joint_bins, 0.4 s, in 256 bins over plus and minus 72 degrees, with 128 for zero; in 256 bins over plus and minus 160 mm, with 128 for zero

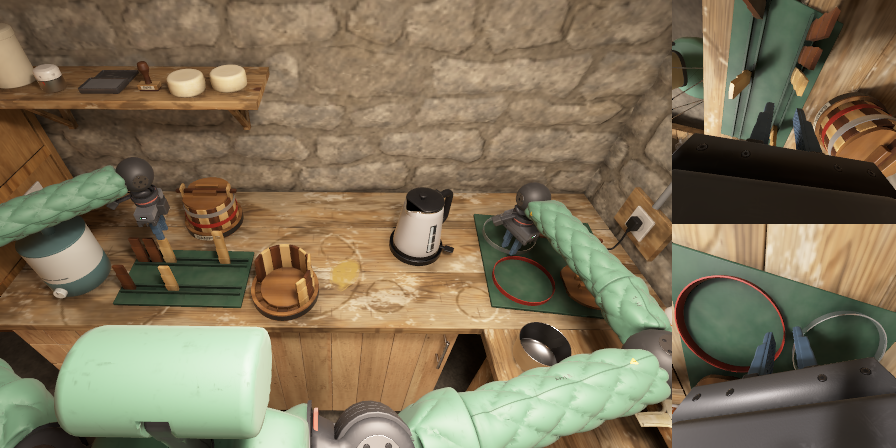R joints 120 82 -124 88 -86 86 -104, 680 -774 982, 0 0 -100, 95 31 0, 26. L joints 109 58 -102 113 101 -90 -34, 708 298 1086, 0 0 -100, 100 3 0, 28. Torso joints 643. Base. Camera -91 -176 1873, 71 -4 -70, -5 -100 0

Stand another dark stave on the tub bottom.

128 128 128 128 128 128 128 60 125 133 127 120 125 128 105 66 127 128 128 128
